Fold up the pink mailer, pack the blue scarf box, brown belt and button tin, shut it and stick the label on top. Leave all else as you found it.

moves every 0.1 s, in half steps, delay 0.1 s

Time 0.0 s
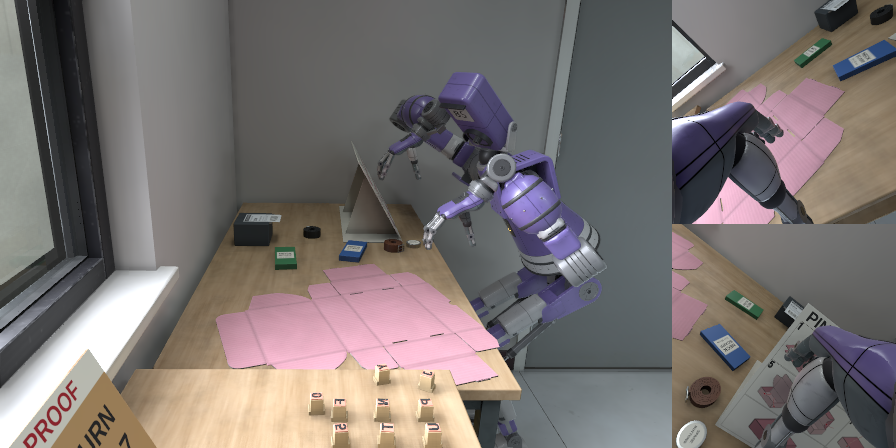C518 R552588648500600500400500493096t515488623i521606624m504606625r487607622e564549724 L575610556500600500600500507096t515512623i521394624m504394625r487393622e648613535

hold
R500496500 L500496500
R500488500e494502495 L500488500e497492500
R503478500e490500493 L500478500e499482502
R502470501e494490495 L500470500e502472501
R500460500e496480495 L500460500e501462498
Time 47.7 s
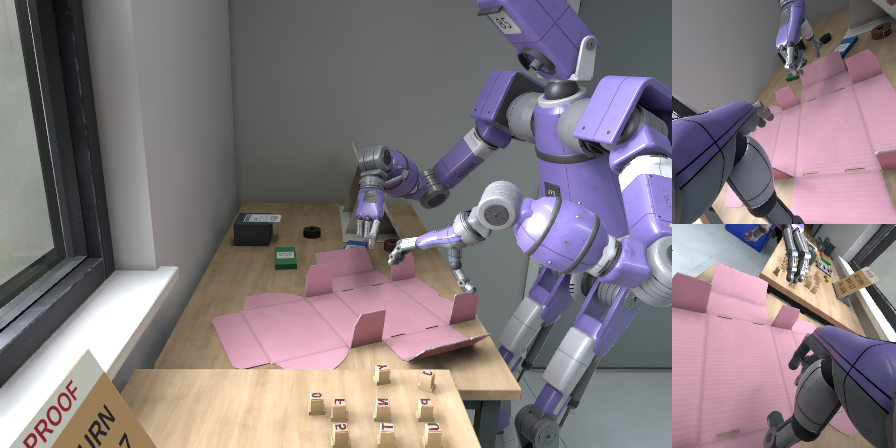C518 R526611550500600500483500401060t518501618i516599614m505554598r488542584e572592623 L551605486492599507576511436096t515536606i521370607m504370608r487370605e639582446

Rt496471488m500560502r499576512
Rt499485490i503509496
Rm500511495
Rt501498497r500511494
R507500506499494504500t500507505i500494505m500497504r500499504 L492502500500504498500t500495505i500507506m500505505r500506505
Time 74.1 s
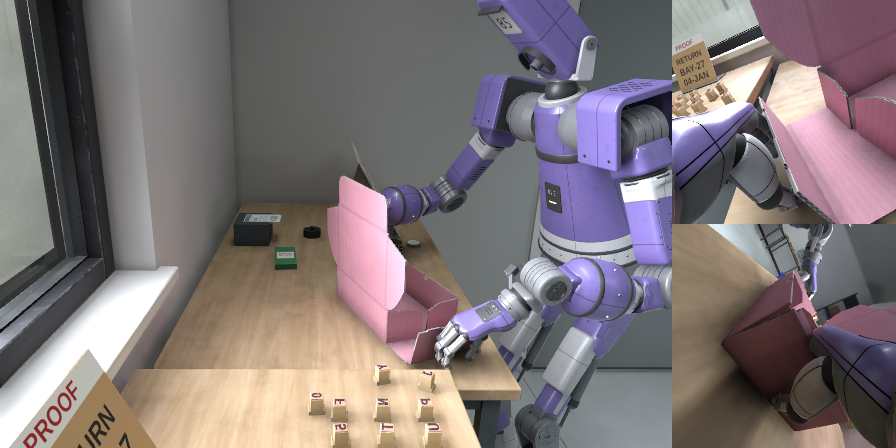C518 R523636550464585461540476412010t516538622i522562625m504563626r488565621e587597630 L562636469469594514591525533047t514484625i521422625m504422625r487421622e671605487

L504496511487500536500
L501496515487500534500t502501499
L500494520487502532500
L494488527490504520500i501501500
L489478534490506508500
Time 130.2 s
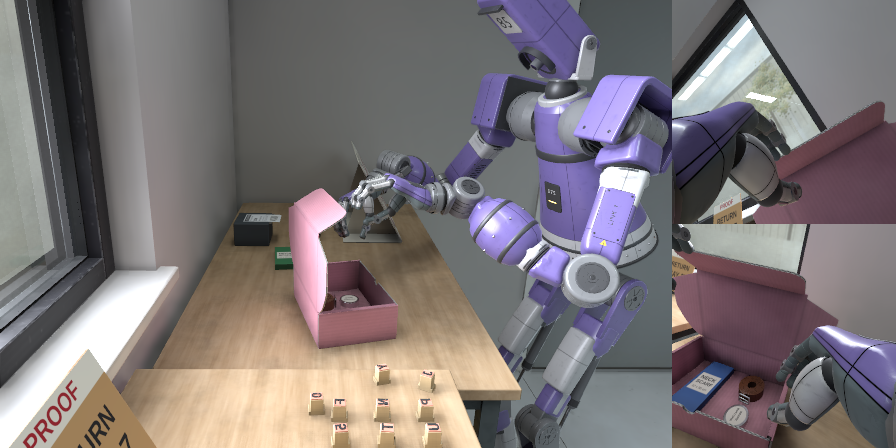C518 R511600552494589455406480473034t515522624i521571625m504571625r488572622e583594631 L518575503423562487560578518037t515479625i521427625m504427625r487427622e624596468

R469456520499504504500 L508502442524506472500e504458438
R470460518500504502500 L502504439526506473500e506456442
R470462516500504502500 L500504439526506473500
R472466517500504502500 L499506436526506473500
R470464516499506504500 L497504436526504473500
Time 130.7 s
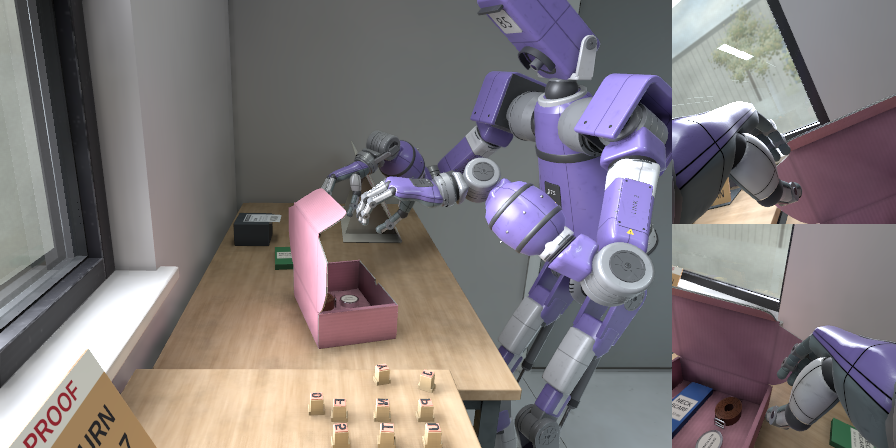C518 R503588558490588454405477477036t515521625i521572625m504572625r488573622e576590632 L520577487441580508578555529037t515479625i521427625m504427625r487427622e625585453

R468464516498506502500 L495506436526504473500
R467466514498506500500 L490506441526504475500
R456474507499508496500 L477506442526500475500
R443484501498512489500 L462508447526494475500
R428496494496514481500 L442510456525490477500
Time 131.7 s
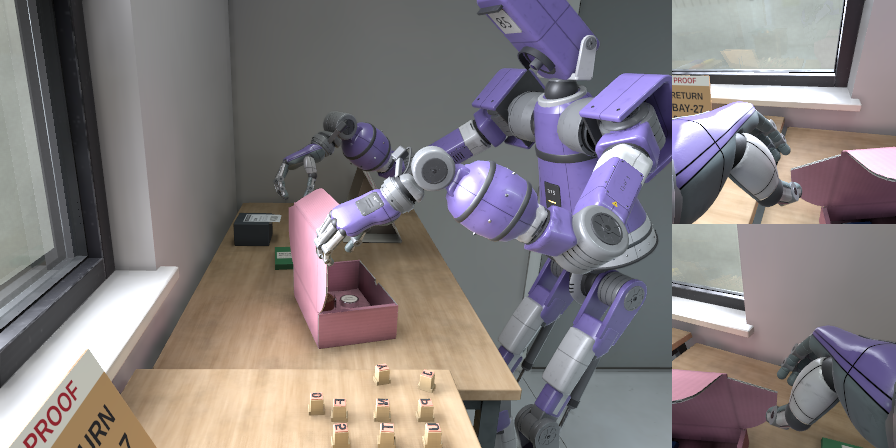C518 R474583555499586450400499499036t515521625i521572625m504572625r488573622e555578614 L499583465473586542585501553037t515479625i521427625m504427625r487427622e603570454

R499536467498512498500 L482534529502488498500
R507534467498510500500 L489536533502488500500
R506522479498506500500 L494524521
R504508493 L498508508500498502500
hold
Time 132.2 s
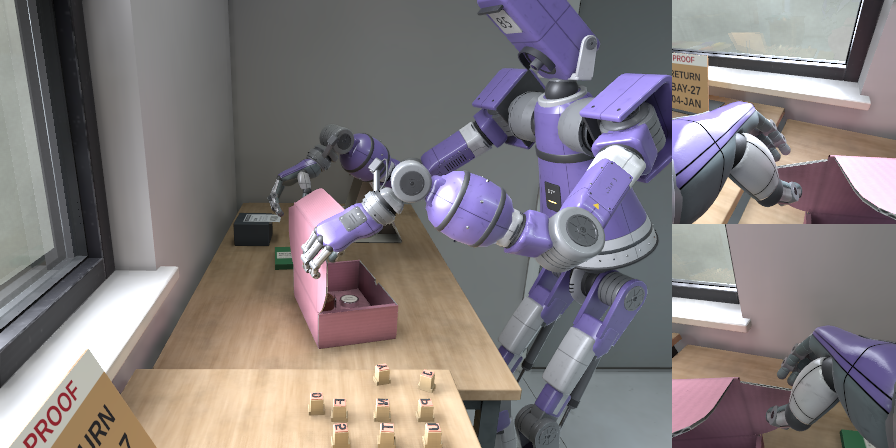C518 R474589549497586449400501507036t515521625i521572625m504572625r488573622e557582609 L496589471470586542581500559037t515479625i521427625m504427625r487427622e602573459

Rt500505500i500498500m500497500r500496500 Lt500497500i500503500m500503500r500503500
Rt500508500i500496500m500495500r500494500 Lt500495500i500505500m500505500r500505500
Ri500496500 Lt500495500i500505500m500505500r500505500
Rt500506500i500496500m500495500r500494500 Lt500495500i500505500m500505500r500505500
Rt500505500i500496500m500495500r500494500 Lt500495500i500505500m500505500r500505500
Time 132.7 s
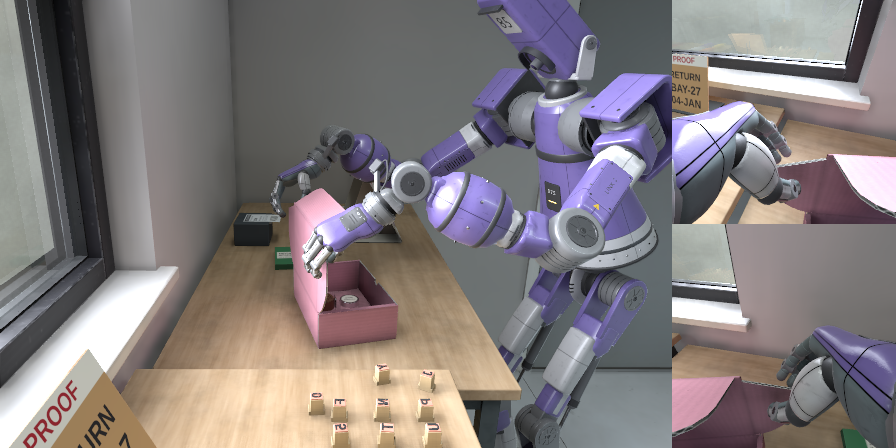C518 R474589549497586449400501507024t515529625i521568625m504567625r488566622e557582609 L496589471470586542581500559026t515474625i521433625m504432625r487432622e602573459

Rt500505500i500496500m500495500r500494500 Lt500495500i500505500m500505500r500505500
Rt500505500i500496500m500495500r500494500 Lt500495500i500505500m500505500r500505500
Rt500505500i500496500m500495500r500494500 Lt500495500i500505500m500505500r500505500
Rt500505500i500496500m500495500r500494499 Lt500495500i500505500m500505500r500505500
Ri500496500m500495500r500499499 Lt500495500i500505500m500505500r500505500
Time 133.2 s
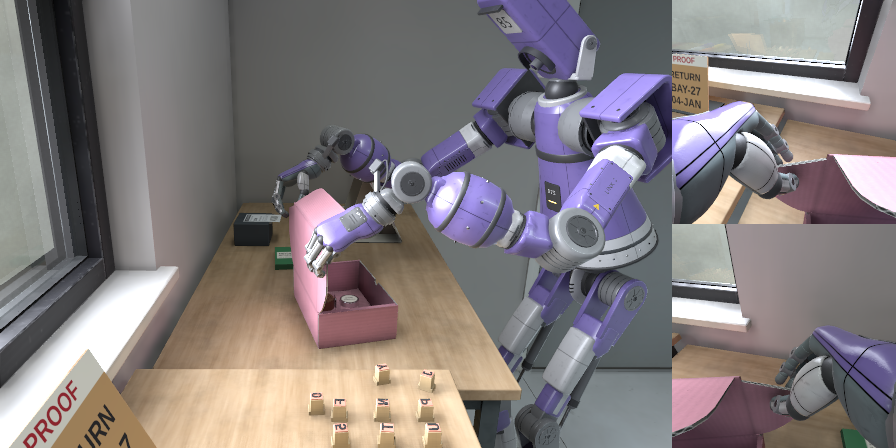C518 R474589549497586449400501507012t515534625i521563625m504560625r487559622e557582610 L496589471470586542581500559013t515467625i521439626m504439625r487439622e602573459

Rt500500499i500495500m500495500 Lt500497500i500505500m500505500r500506500
Ri500495500m500495500 Lt500500499i500506500m500505500r500500499
Ri500495500m500495500 Li500506500m500506500
Ri500495500m500497500 Lt500493498i500503499m500501499r500502499
Ri500495500m500500499 Lt501482495i499507497m500503498r500502499
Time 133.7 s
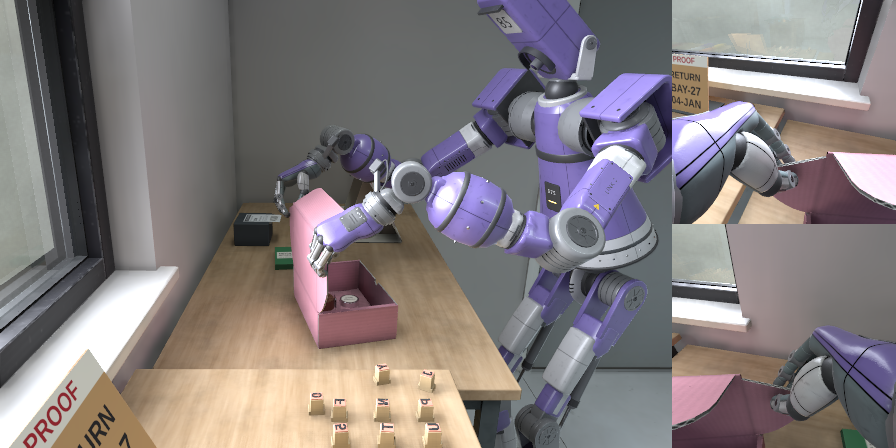C518 R474589549497586449400501506005t515534624i521556625m504554626r487559621e557582610 L496589471470586542581500559005t515467624i521447626m504447626r487441621e602573459

Ri500497500m500498499 Lt503472490i499511494m500505496r501503499
Rt501511497i499495498m500495498r500499500 Lt503471488i499511494m501508496r501505498
Rt502521492i499491495m501492497r500498499 Li499512494m501510495
Rt503527488i499488493m501491495r500497499 Li499513494
Rt503525489m501490495
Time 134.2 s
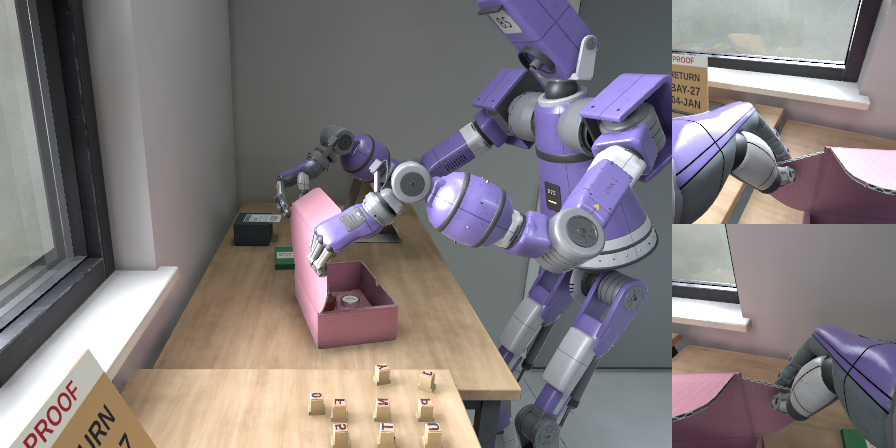C518 R474589549497586449400501506000t515538623i521550624m504553626r487558621e557582609 L496589471470586542581500559000t515461624i519449624m504446625r488442621e602574459

Ri499489495m500489495
R500500502500502500500
Rr501497499
hold
hold
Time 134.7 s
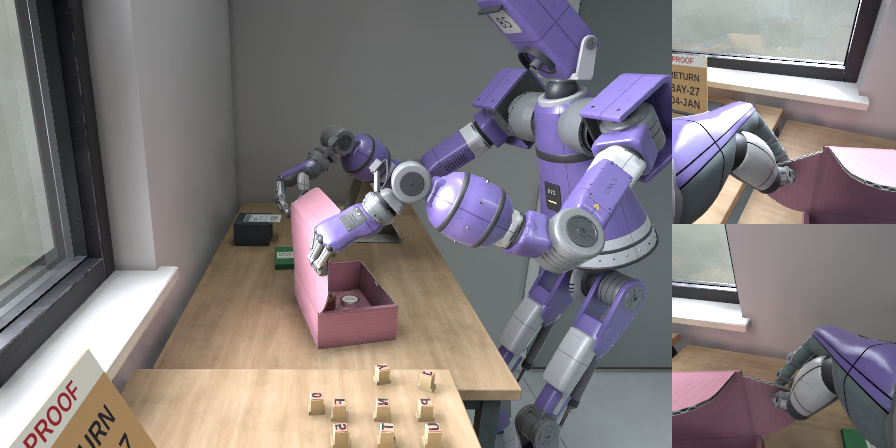C518 R474589549497586449400500507000t515538623i522550624m502552626r488557621e557582609 L496589471470586542581500558000t514461624i517449624m504447625r488443621e602574459

R509500504496516501500 L508502500504484503500
R520502504491530502500 L518504502507470506500i503514493m500508496
R527502506487536503500 L524504505509466508500e526528501
R528504504487536503500 L524504505509466508500
R526504501487536503500m502489494r500499500 L523504507508466510500i500512494m501508496
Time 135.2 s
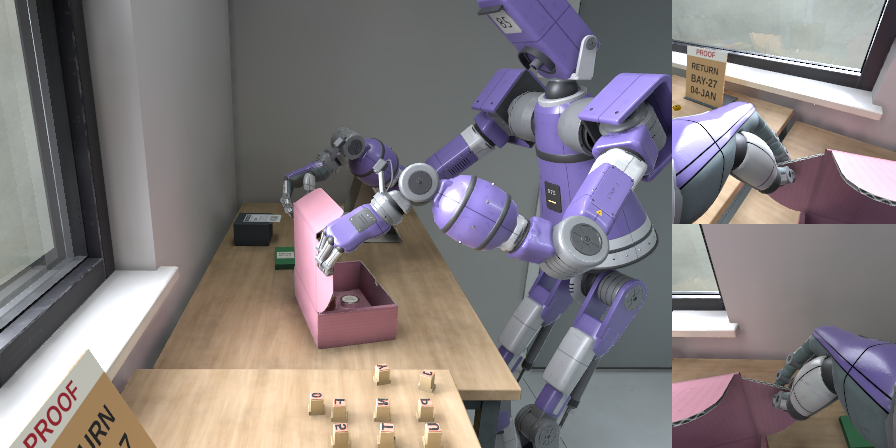C518 R478589550483582445404499527000t515538623i522549624m502552626r488557621e564589609 L499589472457582539568501573000t514462624i520450624m503447625r488442621e607579460

R527504499487536503500 L523506509510466510500
R527506495485534505500 L522506513510466512500
R528506491484534507500 L523506519509464514500
R531504486484534507500t505525489r500497499 L521506527509464516500
R533504476486534507500e534526464 L517506536507466516500
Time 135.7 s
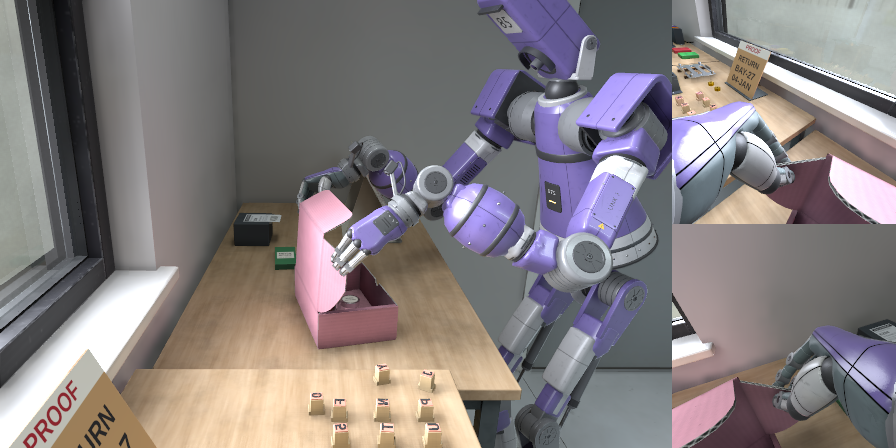C518 R485590549461573444418499557000t514538623i522549624m502552625r488557621e574598602 L504590475438573528542501591000t513461624i517450624m503447625r488442621e611589467

R534504464488530508500e523516466 L511506547505468513500t507474488i503514493r500503499
R534506454490526508500e514508470 L507506556506472511500
R539510459493518507500i497486493r500499500e511506488 L513512556504482509500t505476489i503517493m501506498
R547518471495508503500t502524489i497484492m502493496e513508507 L525520548503490505500
R552530486498500502500t500524489i497485493m502495497e527514520 L537530538502498502500i503516493m501503499
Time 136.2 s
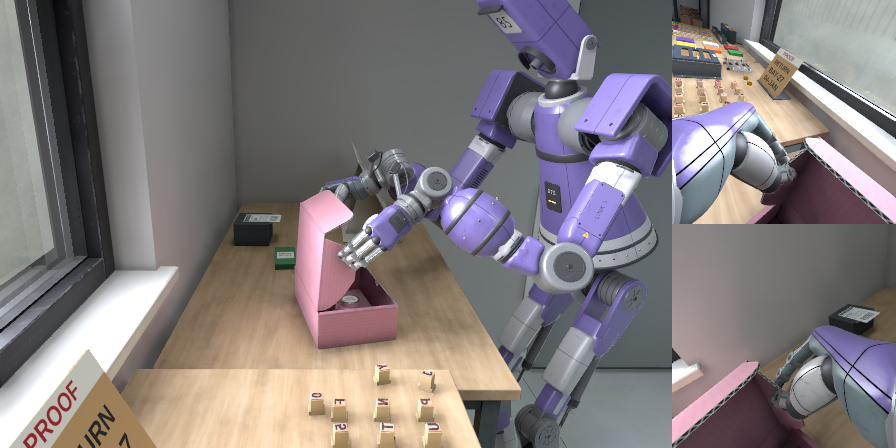C518 R493591543442564450434500576000t518538624i523554625m503548623r487554620e579601598 L508591486425564514518501598000t517460624i517446625m504449624r488446620e612596479

R550538496498498502500i498482491r500499500e540520526 L543540531501502504500t499477489m500505497
R547546501498496502500e552524525 L540548524
R543552501498494502500t496522490i498483493e559524522 L536554522504504503500t496478490i499517493
R533558499 L529560518m501503499
R527564499498494498500i497480491m500494497r500499500 L524566513e544514495
